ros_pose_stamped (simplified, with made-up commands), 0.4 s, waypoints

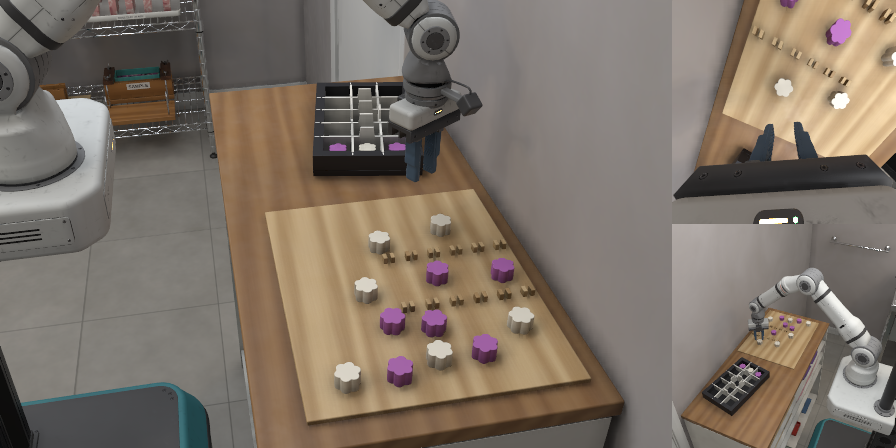R 651 -87 99, -1 0 -100, -86 -52 1, 28. Base. Camera 325 -1080 723, 15 80 -57, 98 -19 -1
pose: {position: {x: 0.6513, y: -0.0866, z: 0.0993}, orientation: {x: 0.871, y: -0.492, z: -0.002, w: 0.002}}
gripper: {position: 0.0279}
base: {forward: 0.0000, left: 0.0000, turn_left: 0.000}

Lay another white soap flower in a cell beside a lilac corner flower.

pose: {position: {x: 0.6723, y: -0.1315, z: 0.0816}, orientation: {x: 0.868, y: -0.496, z: 0.000, w: -0.002}}
base: {forward: 0.0002, left: 0.0000, turn_left: 0.000}
